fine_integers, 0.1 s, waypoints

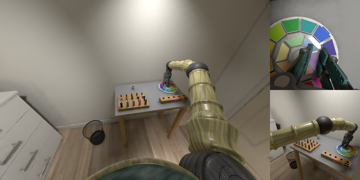R 769 -748 42, -25 29 -93, 73 68 1, 22. Camera 128 -38 666, 71 -34 -62, -43 -90 0
76873,-74776,4167,-11128,-25502,-2342,2173

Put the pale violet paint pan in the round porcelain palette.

76826,-74794,4049,-11152,-25471,-2413,1389
